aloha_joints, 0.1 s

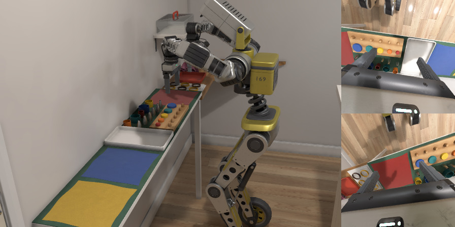R joints 109 34 -82 118 -68 98 -93, 330 -89 225, 0 0 -100, 0 100 0, 110. L joints -20 122 41 126 124 -85 52, 314 253 229, 0 0 -100, 0 100 0, 110. Torso joints 385. Base. Camera -356 1864 856, 36 -84 -40, -93 -37 -4
[-0.351, 2.123, 0.710, 2.205, 2.157, -1.485, 0.900, 1.00, 1.897, 0.589, -1.437, 2.052, -1.181, 1.716, -1.631, 1.00, 0.385, 0.000, 0.000, 0.000]

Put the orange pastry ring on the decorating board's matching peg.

[-0.341, 2.110, 0.702, 2.208, 2.146, -1.489, 0.904, 1.00, 1.897, 0.588, -1.437, 2.052, -1.181, 1.716, -1.631, 1.00, 0.385, 0.000, 0.000, 0.000]
